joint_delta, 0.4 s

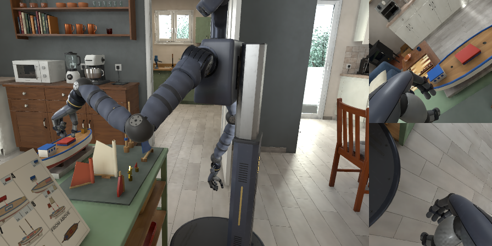R joints -14 9 -1 37 -1 -20 2, 89 -339 417, -56 -15 -81, 83 -6 -56, 31, tips 15 24 124, 21 70 125, 4 70 125, -12 70 122, -28 73 110. L joints 22 48 -10 102 36 -81 29, 557 406 955, -3 -1 -100, -97 -24 3, 24, tips 15 -27 124, 23 -66 125, 7 -66 125, -10 -40 66, -22 -39 60. Torso joints 748. Base. Camera -252 1135 1286, 36 -89 -27, -93 -38 1

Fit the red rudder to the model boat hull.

R501500500497501501500501t500500500i500500500m500500500r500501500l500500500 L197572736654561567511501t500500500i500500500m500500500r500500499l500500500
